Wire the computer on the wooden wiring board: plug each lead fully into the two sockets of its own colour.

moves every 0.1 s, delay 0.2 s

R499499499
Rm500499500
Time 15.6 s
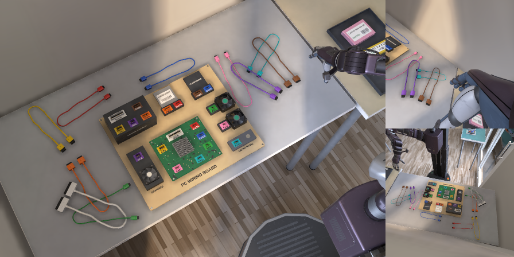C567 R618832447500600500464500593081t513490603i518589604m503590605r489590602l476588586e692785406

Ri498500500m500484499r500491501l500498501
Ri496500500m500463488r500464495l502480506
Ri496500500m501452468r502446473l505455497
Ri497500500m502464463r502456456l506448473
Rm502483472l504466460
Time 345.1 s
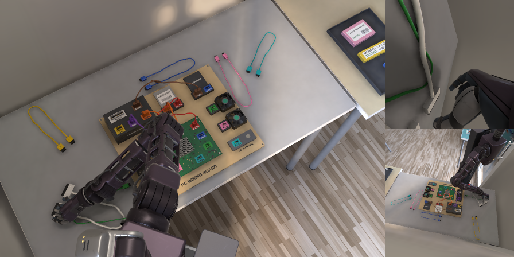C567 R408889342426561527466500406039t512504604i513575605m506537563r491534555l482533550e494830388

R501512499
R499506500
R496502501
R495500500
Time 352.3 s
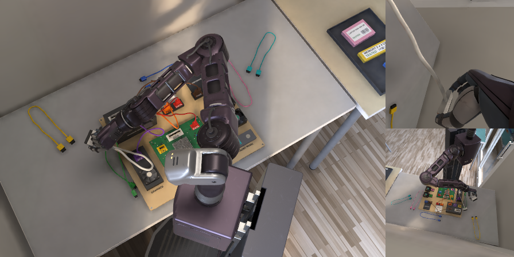C567 R440842386425561525469500405029t512511605i512567605m506538552r492536547l482535543e528800440

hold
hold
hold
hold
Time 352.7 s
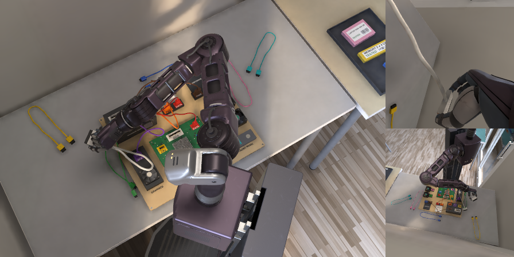C567 R440842386425561525469500405029t512511605i512567605m506538552r492536547l482535543e528800440

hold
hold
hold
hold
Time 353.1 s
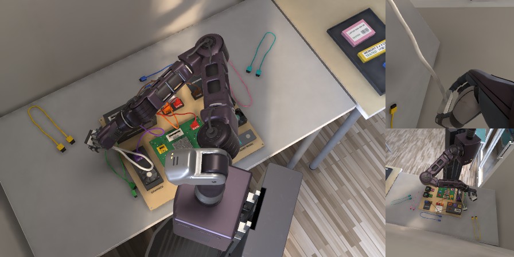C567 R440842386425561525469500405029t512511605i512567605m506538552r492536547l482535543e528800440

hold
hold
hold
Rt500523496
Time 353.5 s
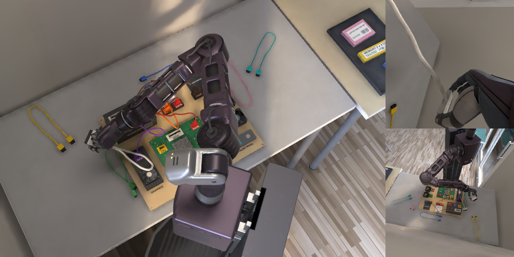C567 R440842386425561525469500405029t512511605i512567605m506538552r492536547l482535543e528800440

hold
hold
hold
hold
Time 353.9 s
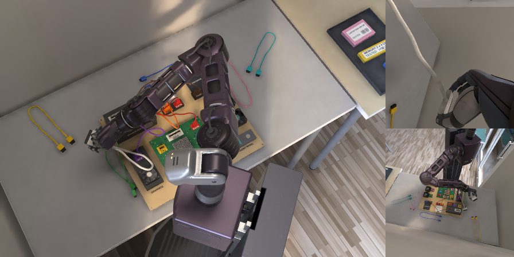C567 R440842386425561525469500405029t511511604i512567605m506538552r492536547l482535543e528800440

hold
R499500496499503497500
R497501493498506494500
R495502491497509492500t503522496
